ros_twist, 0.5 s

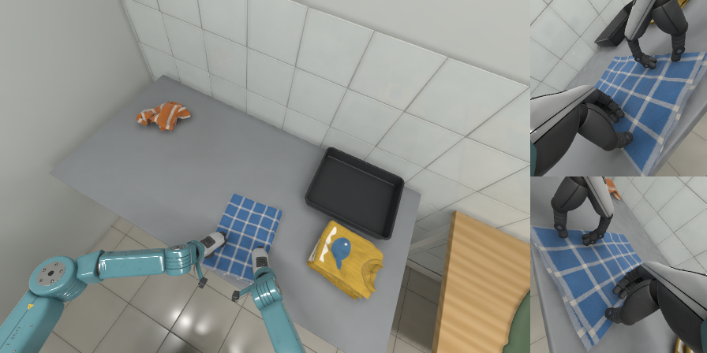R 684 -71 796, -1 -1 -100, 87 49 -1, 29, tips 14 26 125, 21 70 125, 4 70 125. L 662 82 796, -1 0 -100, -98 21 1, 30, tips 15 -25 124, 21 -70 125, 4 -70 125. Base. Camera 549 -97 1692, 45 16 -88, 45 -89 7

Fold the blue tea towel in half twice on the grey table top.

right_twist: {linear: {x: -0.043, y: -0.005, z: 0.002}, angular: {x: 0.00, y: 0.00, z: -0.10}}
right_gripper: {position: 0.032}
right_thumb: {thumb_x: 0.001, thumb_y: -0.003, thumb_z: -0.001}
right_index: {index_x: 0.000, index_y: 0.000, index_z: 0.000}
right_middle: {middle_x: 0.000, middle_y: 0.000, middle_z: 0.000}
left_twist: {linear: {x: -0.024, y: -0.004, z: 0.000}, angular: {x: -0.01, y: -0.01, z: -0.10}}
left_gripper: {position: 0.031}
left_thumb: {thumb_x: 0.000, thumb_y: 0.000, thumb_z: 0.000}
left_index: {index_x: 0.000, index_y: 0.000, index_z: 0.000}
left_middle: {middle_x: 0.002, middle_y: -0.001, middle_z: 0.000}
cmd_vel: {linear: {x: 0.000, y: 0.000}, angular: {z: 0.000}}
